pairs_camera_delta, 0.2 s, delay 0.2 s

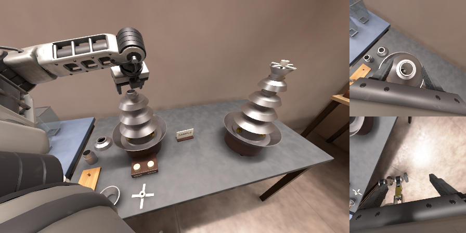R 444 137 168, 0 79 61, 85 32 -41, 110. L -182 -116 476, -36 28 89, 82 -35 44, 75. Base. Head 31 38. Camera 573, 0 -79 -61

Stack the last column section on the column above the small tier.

R: position x=+0 y=+0 z=+0 | L: position x=+1 y=-41 z=+15 rotation rx=-0.1 ry=+0.0 rz=+0.1 grip=+5 | base forward=+0 left=+0 turn_left=+0.0
